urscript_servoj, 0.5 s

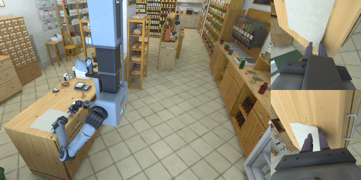R joints 14 18 -31 107 3 -74 -57, 577 -145 911, 67 -1 -74, -74 1 -67, 25. L joints 31 27 -46 103 -35 -72 -6, 580 107 912, 67 -1 -74, -74 0 -67, 25. Torso joints 448. Base. Camera -403 946 2050, 18 -82 -54, -97 -23 2
servoj([0.2395, 0.3210, -0.5434, 1.8647, 0.0551, -1.2872, -0.9938]) # right
rq_move(189) # right
servoj([0.5434, 0.4729, -0.8109, 1.7947, -0.6022, -1.2522, -0.0961]) # left
rq_move(188) # left
set_torso([0.448])
set_base([0.000, 0.000, 0.0000])

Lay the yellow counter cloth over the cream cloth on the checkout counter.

servoj([0.2100, 0.4731, -0.6569, 2.0984, 0.1441, -1.3863, -0.9173]) # right
rq_move(91) # right
servoj([0.4168, 0.4921, -0.7196, 2.0352, -0.6738, -1.3931, -0.0663]) # left
rq_move(91) # left
